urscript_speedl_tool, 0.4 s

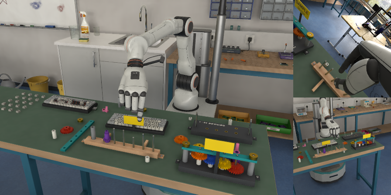R -30 503 932, -1 100 -4, -2 -4 -100, 7, tips 21 45 177, 22 86 178, 9 61 105, -14 57 94, -31 56 85. Base. Camera 1513, 0 41 91, 100 0 0

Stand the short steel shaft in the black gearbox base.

speedl(in_tool([-0.060, 0.061, 0.094, -0.02, 0.00, -0.16]), a=5)
rq_move(255)
set_thumb([0.001, 0.015, -0.003])
set_index([0.001, -0.005, -0.003])
set_middle([-0.001, 0.000, -0.003])
set_ring([0.000, 0.000, -0.003])
set_little([0.000, 0.000, -0.001])
set_base([0.000, 0.000, 0.000])
